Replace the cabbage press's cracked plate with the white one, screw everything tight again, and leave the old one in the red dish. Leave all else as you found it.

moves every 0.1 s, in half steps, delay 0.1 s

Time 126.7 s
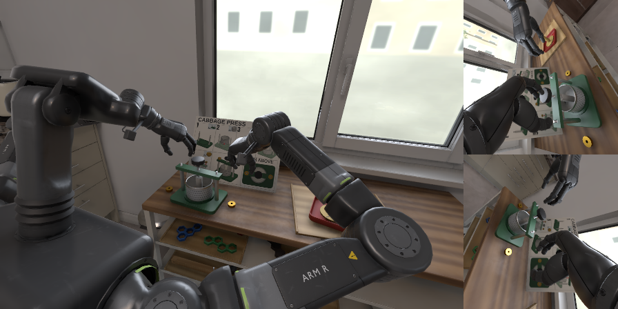C525 R513586403519592533424493564043t515518624i524575625m507576625r490540566l479540559e563568312 L456581419505592539401508494055t515488625i524419625m506418626r490460565l478461559e354555400

R495528513493530510500 L453498475489462494500
R495530513492530512500 L454500480487462495500
R497528514492530512500 L458502484487462495500
R495530515492530512500e494500517 L464508490489462494500
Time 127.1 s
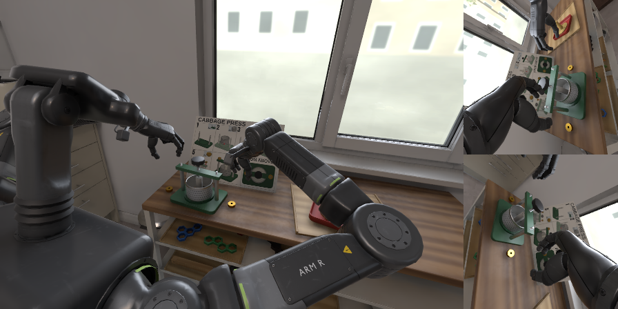C525 R512592405518595524440491580043t515518624i524575625m507576625r490540566l479540559e562568314 L446581414500595532406511467055t515488625i524419625m506418626r490460566l478461559e347554397

R497530514494528511500e494496514 L466514496489462494500
R495528513494528511500e494502517 L470520503489462494500
R495528513491530511500e494504520 L474530513487462495500
R495528513491530511500 L482542525489462494500
